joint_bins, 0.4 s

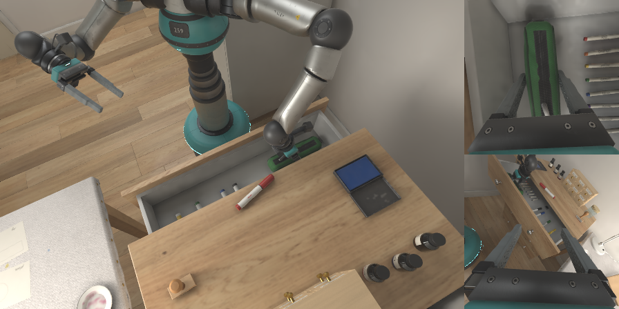R joints 33 43 -8 119 -79 83 -58, 379 -82 315, 18 86 -47, 91 4 42, 80. L joints -62 116 15 105 -95 62 171, 245 435 31, -28 28 -92, 70 71 0, 61. Torso joints 154. Camera 688 426 858, -41 -21 -89, -32 94 -8

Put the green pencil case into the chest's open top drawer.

128 128 128 128 128 128 128 255 126 128 129 127 128 126 127 243 128
